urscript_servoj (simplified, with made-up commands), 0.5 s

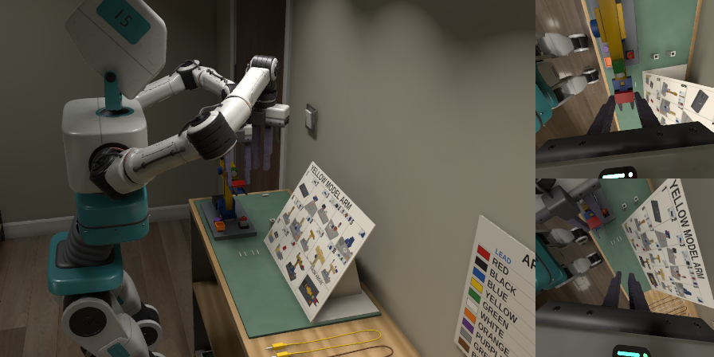R joints 127 40 -98 93 -60 105 1, 430 -200 1144, 0 0 -100, 81 -59 0, 17. L joints 110 16 -93 96 112 -79 -12, 408 -36 1026, 0 -20 -98, 100 -2 0, 44. Torso joints 342. Base. Camera 29 -1506 1706, 28 87 -40, 96 -29 3
right: servoj([2.2244, 0.6946, -1.7109, 1.6191, -1.0507, 1.8285, 0.0113])
right: rq_move(222)
left: servoj([1.9261, 0.2757, -1.6295, 1.6701, 1.9532, -1.3839, -0.2095])
left: rq_move(167)
set_torso([0.342])
set_base([0.000, 0.000, 0.0000])

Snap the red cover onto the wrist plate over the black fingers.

right: servoj([2.2253, 0.6941, -1.7105, 1.6191, -1.0502, 1.8291, 0.0118])
left: servoj([1.9872, 0.2765, -1.6020, 1.6441, 2.0176, -1.4312, -0.2210])
left: rq_move(156)
set_base([0.000, 0.000, -0.0001])
